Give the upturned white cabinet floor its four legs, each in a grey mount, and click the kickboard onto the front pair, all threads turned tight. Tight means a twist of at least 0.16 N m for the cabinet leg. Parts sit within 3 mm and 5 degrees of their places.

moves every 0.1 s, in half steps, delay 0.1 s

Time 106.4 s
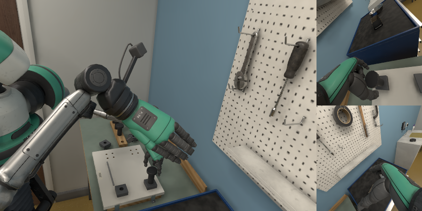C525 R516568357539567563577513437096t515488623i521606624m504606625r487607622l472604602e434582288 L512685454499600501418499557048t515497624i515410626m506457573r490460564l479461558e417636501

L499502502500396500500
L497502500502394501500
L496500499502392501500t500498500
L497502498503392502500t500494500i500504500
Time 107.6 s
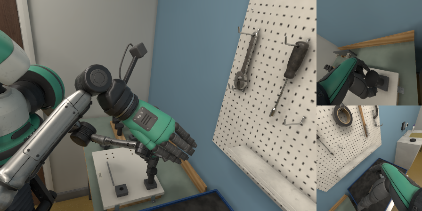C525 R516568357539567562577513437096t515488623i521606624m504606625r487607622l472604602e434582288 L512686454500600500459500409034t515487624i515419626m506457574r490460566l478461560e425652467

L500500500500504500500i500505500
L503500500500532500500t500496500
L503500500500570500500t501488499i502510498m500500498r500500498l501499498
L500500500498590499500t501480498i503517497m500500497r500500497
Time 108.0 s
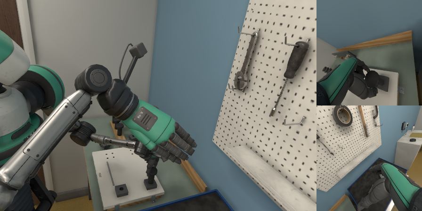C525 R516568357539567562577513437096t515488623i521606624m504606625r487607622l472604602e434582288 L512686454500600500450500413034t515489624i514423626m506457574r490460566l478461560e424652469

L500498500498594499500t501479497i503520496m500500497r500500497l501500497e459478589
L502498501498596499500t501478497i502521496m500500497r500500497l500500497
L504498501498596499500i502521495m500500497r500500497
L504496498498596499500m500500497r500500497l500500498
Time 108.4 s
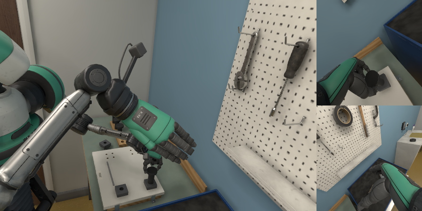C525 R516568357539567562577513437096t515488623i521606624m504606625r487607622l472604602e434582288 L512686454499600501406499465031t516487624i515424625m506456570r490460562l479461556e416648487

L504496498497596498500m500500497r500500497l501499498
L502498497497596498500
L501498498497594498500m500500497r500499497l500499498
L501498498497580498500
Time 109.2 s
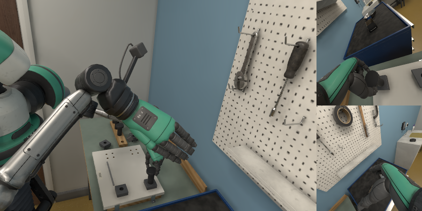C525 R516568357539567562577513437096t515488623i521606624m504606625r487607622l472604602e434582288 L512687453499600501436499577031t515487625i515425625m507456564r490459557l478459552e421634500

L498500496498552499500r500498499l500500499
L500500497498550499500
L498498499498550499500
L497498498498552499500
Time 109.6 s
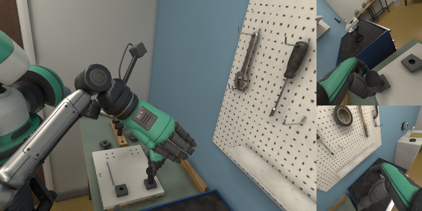C525 R516568357540567562577513437096t515488623i521606624m504606625r487607622l472604602e434582288 L512687453500600501469499595032t516487624i515425625m507455563r490457556l478458551e427634496

L498498499498552499500
L500498497500552500500
L498498496500550500500
L497498498500550500500
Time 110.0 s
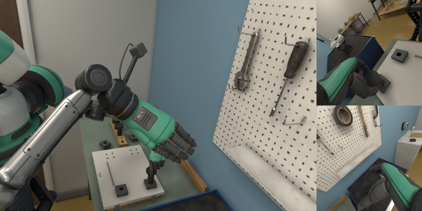C525 R516568357540567562577513437096t515488623i521606624m504606625r487607622l472604602e434582288 L512687454500600501507499600032t517487625i515425625m507455563r490457556l478458551e436632490

L496498499499552502500
L496498499499542502500t496478496
L498498499500496500500
Lt493478496
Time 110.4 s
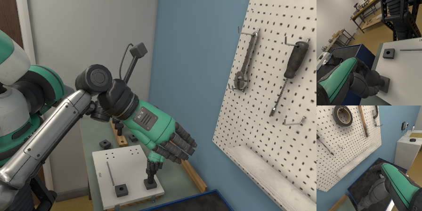C525 R516568357539567562577513437096t515488623i521606624m504606625r487607622l472604602e434582288 L512686454500600500540500592032t520487625i514425625m507455563r490457556l478458551e444628483

hold
hold
hold
L502498501t498481497i502518496
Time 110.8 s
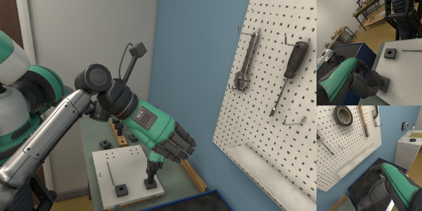C525 R516568357540567562577513437096t515488623i521606624m504606625r487607622l472604602e434582288 L512686454500600501532499595032t516487624i515425625m507455563r490457556l478458551e442629485

L500498503t499492499i501507499
Lt500501500i500499500
L499498502t500501500
Lt500501500i501499500
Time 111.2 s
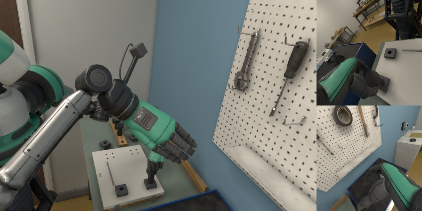C525 R516568357539567562577513437096t515488623i521606624m504606625r487607622l472604602e434582288 L512686454500600501532499595033t517488624i514423625m507455563r490457556l478458551e442629485

Lt499502500i500498500
Lt499504500i500495500m500500501
Lt499507500i500490500m500501505r500501502l500501501
Lt499504500i500492500m500500506r500502506l501502505
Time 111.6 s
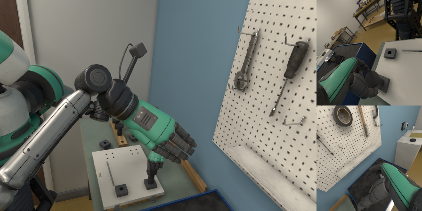C525 R516568357539567562577513437096t515488623i521606624m504606625r487607622l472604602e434582288 L512686454500600501532499595038t516491624i515420625m507455563r490457556l478458551e442629485

Lt499501500i500496500m500500506r500502504
Lm500500506r500502506l501502504
Lr500501505l500501504
Lm500500503l500500504
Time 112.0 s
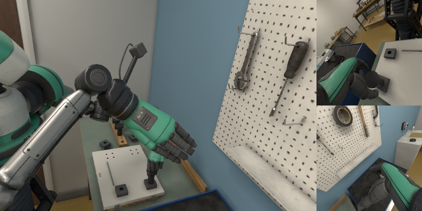C525 R516568357539567562577513437096t515488623i521606624m504606625r487607622l472604602e434582288 L512686454500600501532499595045t515494624i515413625m507456571r490459561l479461556e442629485

Lr500500502l500500502
L497484508500496500500t500506500i500494500r500500501
L491454520500490500500i500493500
L476452547500474500500t500505500l501500501
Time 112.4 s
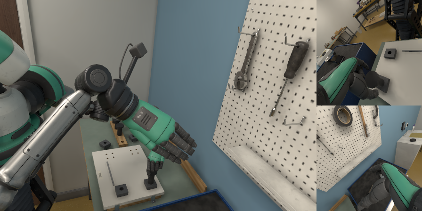C525 R516568357539567562577513437096t515488623i521606624m504606625r487607622l472604602e434582288 L512685455500600501531499595047t515496625i515411626m507456574r490460565l478461559e442629486

L460476577500452500500
L451498597499436502500
L447504602499432502500
L448504601499430502500e389458581
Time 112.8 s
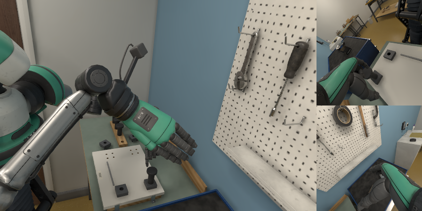C525 R516568357539567563577513437096t515488623i521606624m504606625r487607622l472604602e434582288 L504679469500600501499499600054t515500625i515406625m507456574r490460566l479461560e426628502

L451502600499430502500e395432575
L458502588499440502500e416416560
L467504565500456500500
L474504550500466500500
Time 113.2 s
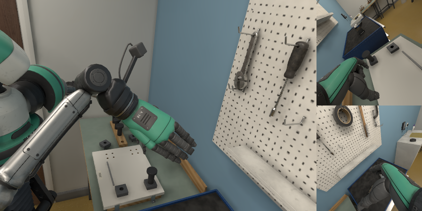C525 R516568357539567563577513437096t515488623i521606624m504606625r487607622l472604602e434582288 L494680490500600500451500587054t515500625i515406625m507456574r490460566l479461560e404615518

L476506544500470503500e464468513
L473506549500466503500e449506503
L462506571500452500500e420536492
L451504593500440500500
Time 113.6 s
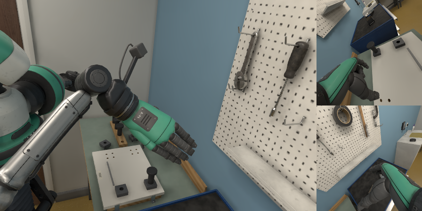C525 R516568357539567562577513437096t515488623i521606624m504606625r487607622l472604602e434582288 L489680500499600500431500572054t515500625i515406625m507456574r490460566l479461560e394608521

L444504603502434501500
L446504604502432501500e421534473
L448504601500430503500e433542467
L450506599500432503500e444548461
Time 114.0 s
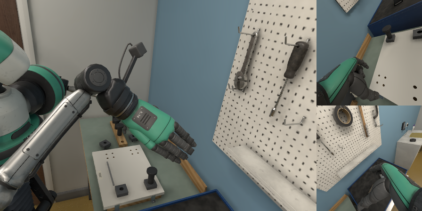C525 R516568357539567563577513437096t515488623i521606624m504606625r487607622l472604602e434582288 L478681521500600500405500532054t515500625i515406625m507456574r490460566l479461560e375616517

L450508599502432501500e455536466
L449506599502432501500
L448506598500432503500
L448508598499432502500
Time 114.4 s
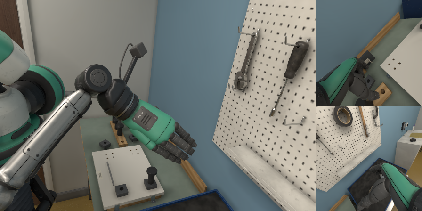C525 R516568357539567563577513437096t515488623i521606624m504606625r487607622l472604602e434582288 L467681543500600500402500481054t515500625i515406625m507456574r490460566l479461560e365624510

L451510593499432502500
L458516583502440501500
L475528553502464501500
L489536522
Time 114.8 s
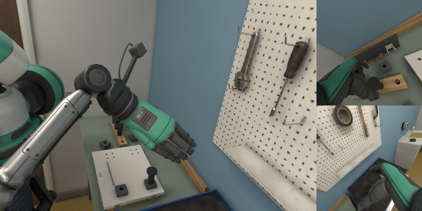C525 R516568357540567562577513437096t515488623i521606624m504606625r487607622l472604602e434582288 L456683563500600499422500437054t515500625i515406625m507456574r490460566l479461560e363627507

L498526506502498501500
hold
hold
hold
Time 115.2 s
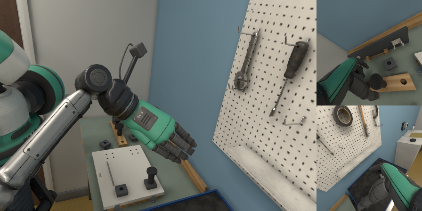C525 R516568357539567562577513437096t515488623i521606624m504606625r487607622l472604602e434582288 L455688566500600500426500433054t515500625i515406625m507456574r490460566l479461560e365628507

hold
hold
L501500498
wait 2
L500502500
L500518500t500495500i500506500
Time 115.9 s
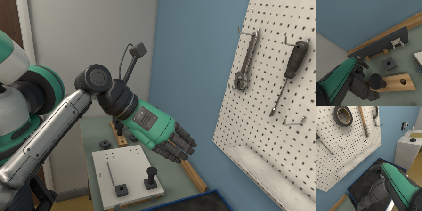C525 R516568357539567562577513437096t515488623i521606624m504606625r487607622l472604602e434582288 L455688566500600500426500433054t515500625i515406625m507456574r490460566l479461560e365629506

L501532498t500489500i500511500
L501534498t500489500i500511500
L500528500t500489500i500511500
L500514500t500490500i500511500
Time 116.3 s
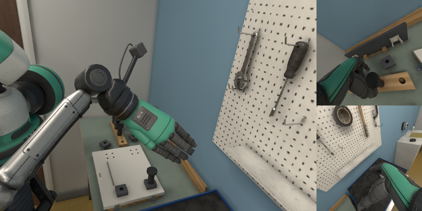C525 R516568357539567562577513437096t515488623i521606624m504606625r487607622l472604602e434582288 L455694566500600500426500433038t515490625i515417626m507456574r490460566l479461560e366630506

Lt500499500i500502500
Lt500494499i501507499m500500499r500500499l500499498
Lt501485498i502514498m500500497r500500497l500500497
Lt501480497i502518497
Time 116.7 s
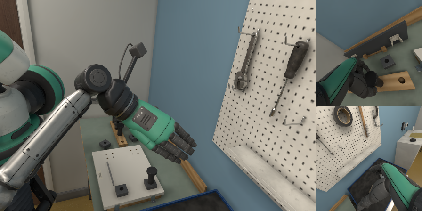C525 R516568357540567562577513437096t515488623i521606624m504606625r487607622l472604602e434582288 L455696566500600500426500433032t515487624i515422625m507456573r490460565l479461559e366631506

Lt502482497m500500497r500500497l501500497
Lt502478496i502521495m500500497r500500497
Lm500500497r500500497l501499498
Li502521496m500500497r500500497l500500498
Lm500500497l500500498
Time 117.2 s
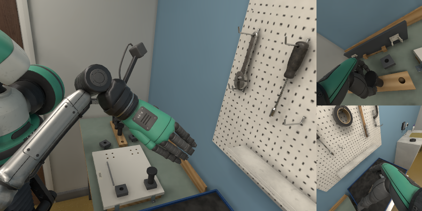C525 R516568357539567562577513437096t515488623i521606624m504606625r487607622l472604602e434582288 L455696566500600500426500433031t515485624i515423625m507456569r490460561l479461555e366631506

L500496500m500500497r500499497l500500498
L500476500
L500454500m500500497l500499499
L500440493e486480510
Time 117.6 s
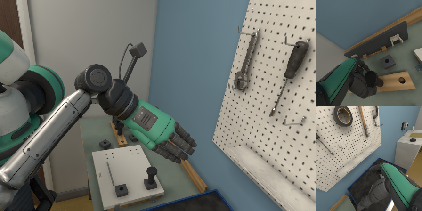C525 R516568357539567562577513437096t515488623i521606624m504606625r487607622l472604602e434582288 L455694566500600500426500433031t515485624i515423625m507456565r490459558l479460553e366630506

L502440480m500499498r499499499l500499499
L511460446
L517480414
L517492399499502502500r500498499l500499499
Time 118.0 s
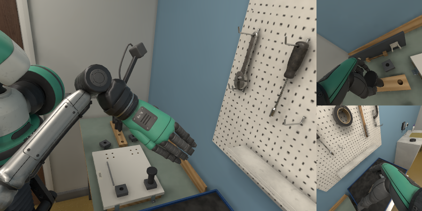C525 R516568357539567562577513437096t515488623i521606624m504606625r487607622l472604602e434582288 L456683560500600500426500433031t515485624i515423625m507455562r490458557l478459552e362628506

L518496398
L520496396e490510486
L520494396
L518494398499502502500
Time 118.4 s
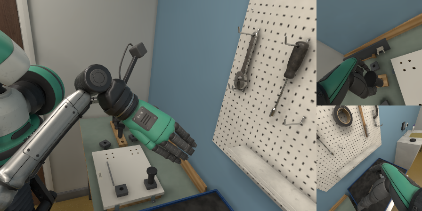C525 R516568357539567562577513437096t515488623i521606624m504606625r487607622l472604602e434582288 L460681538500600500426500433031t515485624i515423625m507455562r490457556l478458551e359631502

L518496398
L518494398
L518494398500502500500e518514498
L521494397e526514501
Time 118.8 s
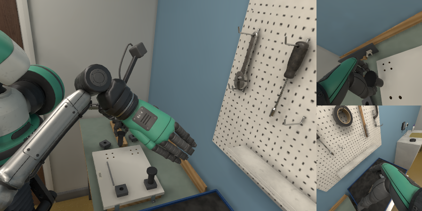C525 R516568357539567562577513437096t515488623i521606624m504606625r487607622l472604602e434582288 L464680515500600500425500434031t515485624i515423625m507455562r490457556l478458551e360635499

L521496397499502502500e535518503
L518494398e542522500
L518494398e548526497
L520494396497502500500e556530493
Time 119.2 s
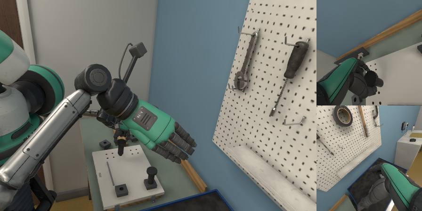C525 R516568357540567562577513437096t515488623i521606624m504606625r487607622l472604602e434582288 L468679493500600500425500434031t515485624i515423625m507455562r490457556l478458551e367639499

L520494396
L518494398500502500500
L518494398500502500500
L520494396499502502500
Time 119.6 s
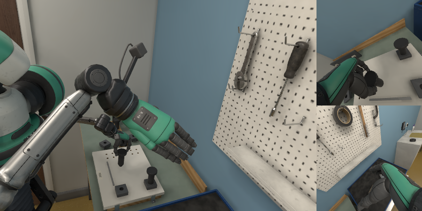C525 R516568357539567562577513437096t515488623i521606624m504606625r487607622l472604602e434582288 L473678471500600500424500435031t515485624i515423625m507455562r490457556l478458551e380646496

L520494396499502502500
L519494401
L515498410500502500500
L510510438
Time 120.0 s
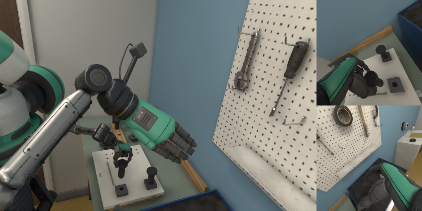C525 R516568357540567562577513437096t515488623i521606624m504606625r487607622l472604602e434582288 L477677449500600500424500435031t515485624i515423625m507455562r490457556l478458551e395655484

L504520466
L501516488497502500500
L501506498
hold
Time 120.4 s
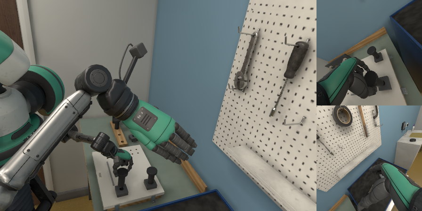C525 R516568357539567562577513437096t515488623i521606624m504606625r487607622l472604602e434582288 L478679439500600500423500436031t515485624i515423625m507455562r490457556l478458551e399657478

hold
hold
L498502499501500498500
L500506497502500497500
